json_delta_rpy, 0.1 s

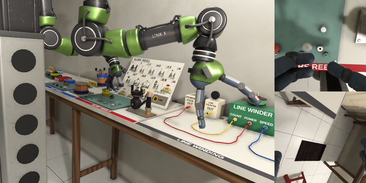R 235 -555 185, 19 -55 -82, 46 -68 56, 126, tips 0 -75 146, 12 74 147, -12 74 147. L 429 132 82, 0 1 -100, -6 -100 -1, 19, tips 0 19 129, 12 -17 131, -12 -17 130. Base. Camera -327 -747 338, 72 67 -21, 69 -72 7

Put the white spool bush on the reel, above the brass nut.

{"left": {"position": {"x": -0.7, "y": -0.2, "z": -15.3}, "rotation": {"roll": 0.3, "pitch": -0.1, "yaw": 0.7}}}
